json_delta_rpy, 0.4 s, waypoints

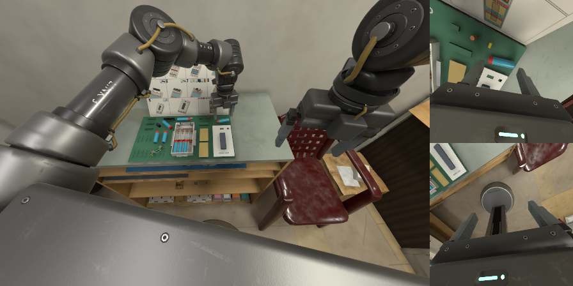R 337 -146 1171, 0 0 -100, 0 -100 0, 110. L 635 84 939, 0 0 -100, 45 -90 0, 71. Base. Camera 121 15 1430, 57 12 -81, 21 -98 0

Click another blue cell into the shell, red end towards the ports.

{"right": {"position": {"x": 0.0, "y": -0.2, "z": -0.1}}, "left": {"position": {"x": 0.1, "y": 0.8, "z": -22.2}, "rotation": {"roll": 0.0, "pitch": -0.1, "yaw": -0.4}}}
